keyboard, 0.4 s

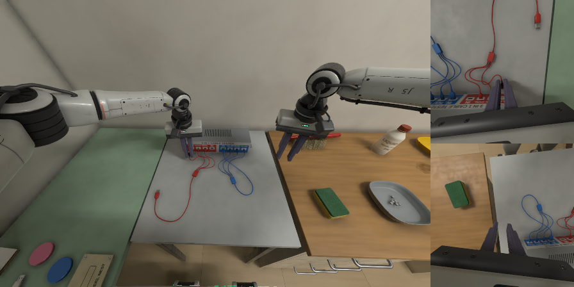R 241 388 319, 0 100 0, -96 0 27, 25. L -114 484 406, 0 100 0, -100 0 -9, 9. Base. Head 1 46. Camera 528, 0 72 70, 100 0 0

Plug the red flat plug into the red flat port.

L> d2 f3 w17 e5 x9
